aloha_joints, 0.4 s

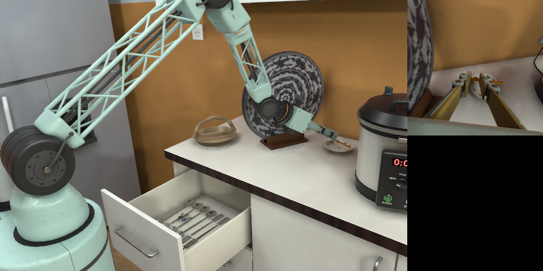R joints 7 54 102 -153 36 -13, 1071 -212 351, 77 -36 -52, -42 -91 0, 27. Torso joints 227. Camera -210 -848 935, 63 68 -38, 71 -70 -8
[0.114, 0.938, 1.781, -2.663, 0.631, -0.225, 0.16, 0.227]

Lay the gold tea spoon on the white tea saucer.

[0.113, 0.963, 1.788, -2.693, 0.688, -0.189, 0.23, 0.227]
